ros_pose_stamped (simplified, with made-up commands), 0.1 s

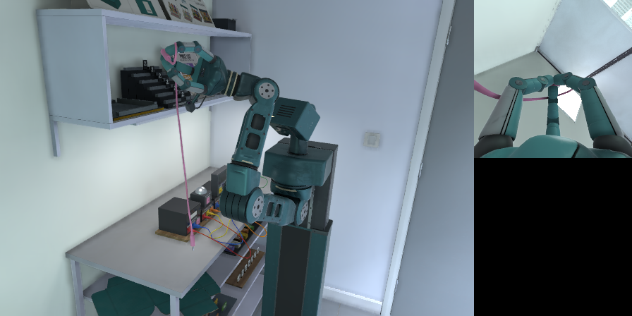R 488 -177 1650, 88 -36 31, 39 92 -3, 5, tips 0 -7 149, 8 4 150, -14 8 152. Base. Camera 1093 249 1671, -88 -38 -30, -41 91 4
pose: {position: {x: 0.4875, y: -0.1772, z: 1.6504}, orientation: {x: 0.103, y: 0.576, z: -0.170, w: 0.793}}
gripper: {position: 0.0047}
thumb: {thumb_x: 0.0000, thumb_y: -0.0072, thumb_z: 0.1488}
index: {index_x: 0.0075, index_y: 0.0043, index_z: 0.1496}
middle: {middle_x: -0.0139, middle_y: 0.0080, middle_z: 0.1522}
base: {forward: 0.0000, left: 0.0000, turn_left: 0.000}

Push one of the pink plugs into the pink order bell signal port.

pose: {position: {x: 0.4884, y: -0.1771, z: 1.6501}, orientation: {x: 0.102, y: 0.577, z: -0.170, w: 0.792}}
gripper: {position: 0.0000}
thumb: {thumb_x: 0.0000, thumb_y: 0.0023, thumb_z: 0.1429}
index: {index_x: -0.0083, index_y: -0.0053, index_z: 0.1376}
middle: {middle_x: 0.0100, middle_y: -0.0059, middle_z: 0.1362}
base: {forward: -0.0002, left: 0.0000, turn_left: 0.000}
